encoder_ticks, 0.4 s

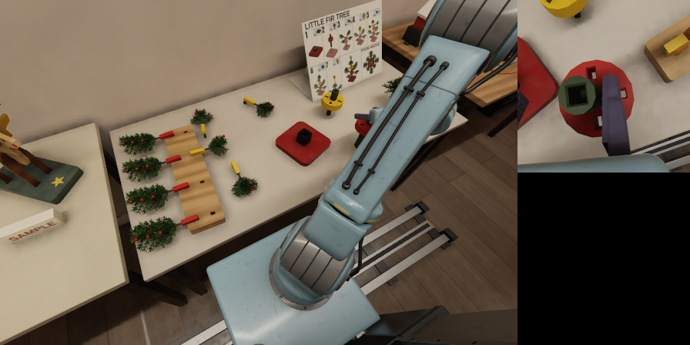R joints 65 33 -9 117 81 53 27, 343 -461 168, 75 -18 -64, -23 -97 0, 72. Torso joints 422. Base. Camera 3 152 697, 49 -25 -83, -46 -89 0
2791,2428,1950,3379,2964,2648,2350,72,422,0,0,2048

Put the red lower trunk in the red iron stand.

2785,2437,1953,3383,2984,2643,2335,72,422,0,0,2048
